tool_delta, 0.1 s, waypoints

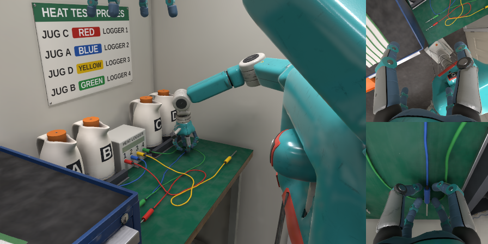R 14 506 1091, 9 99 14, -29 -11 95, 32, tips 0 -22 123, 23 0 123, 0 23 123, -23 0 123. L -89 -10 531, 0 100 0, 19 0 98, 126, tips 0 73 123, 73 0 123, 0 -73 123, -73 0 123. Base. Camera 532, 0 34 94, 100 0 0

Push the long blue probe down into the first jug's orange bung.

R500499509500500501494t500503500i496500500m500496500r504500500 L499500500500500500500 B499500500
